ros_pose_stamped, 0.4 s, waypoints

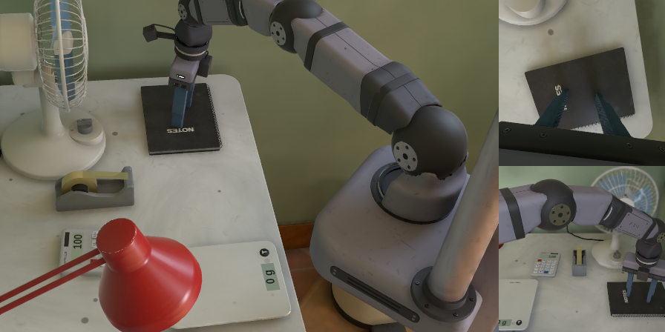R 629 -162 26, 8 3 -100, 38 -92 0, 58. Camera -145 872 1186, 35 -61 -71, -82 -57 8
pose: {position: {x: 0.6287, y: -0.1623, z: 0.0261}, orientation: {x: -0.980, y: -0.194, z: -0.043, w: 0.009}}
gripper: {position: 0.0577}

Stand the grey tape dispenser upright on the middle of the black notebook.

pose: {position: {x: 0.6257, y: -0.1150, z: 0.0805}, orientation: {x: -0.970, y: -0.228, z: -0.077, w: 0.025}}
gripper: {position: 0.0637}
